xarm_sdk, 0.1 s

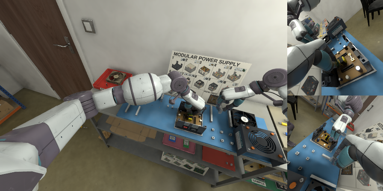R 644 -304 954, 0 1 -100, 8 100 1, 0, tips 22 45 153, 24 75 155, 9 56 79. L 609 -152 904, 12 -8 -99, 8 99 -7, 0, tips 20 -54 151, 24 -73 154, 9 -54 88. Base. Head 14 48. Camera 140 19 1517, 64 16 -75, 25 -97 0
right.set_servo_cartesian([644.2, -304.4, 953.6, 179.6, -0.2, 175.4])
right.set_gripper_position(0)
right.move_thumb(22.0, 44.8, 153.3)
right.move_index(23.8, 74.6, 154.9)
right.move_middle(9.0, 55.8, 78.9)
left.set_servo_cartesian([609.2, -151.7, 904.2, -175.9, 7.1, 176.1])
left.set_gripper_position(0)
left.move_thumb(20.3, -53.8, 151.4)
left.move_index(24.1, -73.1, 153.8)
left.move_middle(8.6, -54.3, 88.2)
base.move(0.0, 0.0, 0.0)
head.move(14.3, 48.3)

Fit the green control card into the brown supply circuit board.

right.set_servo_cartesian([643.9, -304.5, 953.8, 179.6, -0.2, 175.4])
right.move_thumb(23.0, 52.6, 151.2)
right.move_index(24.8, 67.6, 152.9)
right.move_middle(9.0, 55.8, 79.1)
left.set_servo_cartesian([609.0, -151.4, 904.0, -175.9, 7.1, 176.1])
left.set_gripper_position(101)
left.move_thumb(21.3, -33.2, 153.4)
left.move_index(22.1, -85.8, 154.9)
left.move_middle(8.6, -53.9, 91.2)
base.move(0.0, -0.1, 0.0)
